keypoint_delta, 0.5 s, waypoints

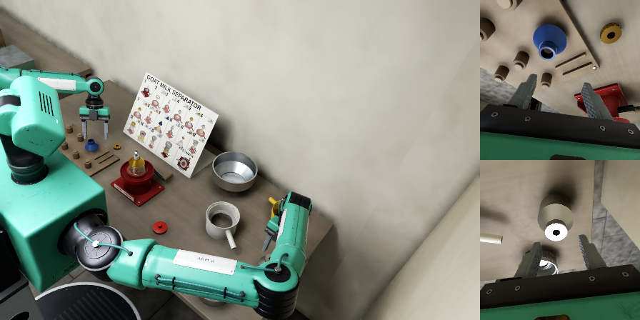R 274 1062 715, -16 96 -22, 80 0 -60, 58. L -442 1081 1222, 5 90 -42, 99 0 13, 71. Base. Camera 1171, 10 67 73, 99 -15 0

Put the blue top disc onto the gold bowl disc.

R500500500 L470527517499501500499500500 B500500500
